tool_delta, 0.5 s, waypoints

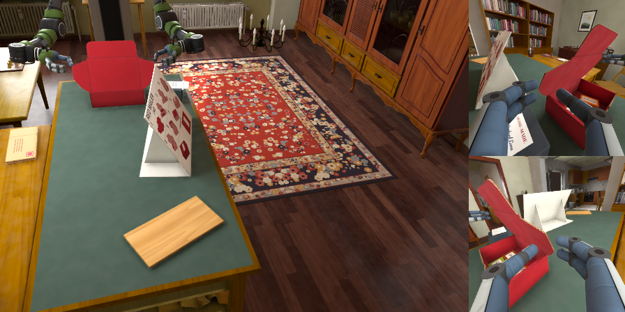R -716 757 1577, 86 14 -49, -50 1 -87, 28, tips 0 -23 145, 12 22 146, -12 22 146. L -313 756 1697, -46 14 -87, -88 0 47, 28, tips 0 23 145, 12 -22 146, -12 -22 146. Base. Camera 942, 4 61 79, 100 -6 0

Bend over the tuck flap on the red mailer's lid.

R463337573512453498501t500500500i500500500m500500500 L637588557519500524501t500500500i500500500m500500500 B500500500
